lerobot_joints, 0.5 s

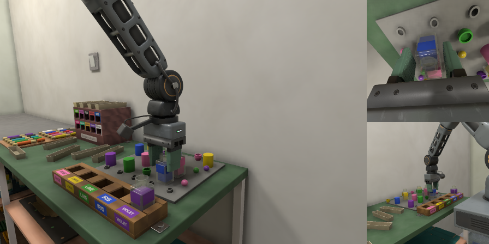R joints 10 35 107 0 39 -9, 499 -74 60, 0 1 -100, 3 100 1, 49. Torso joints 509. Base. Camera 143 -418 250, 77 61 -18, 62 -78 -1
{"j1.pos": 9.7, "j2.pos": 34.9, "j3.pos": 106.7, "j4.pos": 0.4, "j5.pos": 38.6, "j6.pos": -8.5, "grip.pos": 52, "t1.pos": 509.1, "forward.pos": 0.0, "left.pos": 0.0, "turn_left.pos": 0.0}

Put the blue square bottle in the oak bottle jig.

{"j1.pos": 9.7, "j2.pos": 34.9, "j3.pos": 106.7, "j4.pos": 0.4, "j5.pos": 38.6, "j6.pos": -8.5, "grip.pos": 7, "t1.pos": 509.1, "forward.pos": 0.0, "left.pos": 0.0, "turn_left.pos": 0.0}
